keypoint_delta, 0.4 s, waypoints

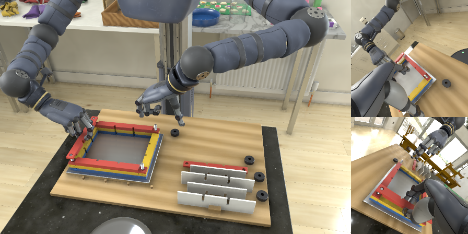R -280 556 622, 19 98 -3, 96 -19 -18, 15, tips 15 32 124, 24 61 125, 5 61 125, -10 42 57, -20 38 54. L -46 489 616, 0 100 0, 91 0 -42, 96, tips 15 12 123, 24 -105 124, 6 -106 125, -10 -40 67, -21 -39 60. Base. Camera 635, -1 62 78, 100 2 0

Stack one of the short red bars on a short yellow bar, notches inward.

R498510501515498496487504502t503527489i497485495m500489495r500500499l501500500 L500500500t500500500i500500500m500500500r500500500l500500500 B500500500
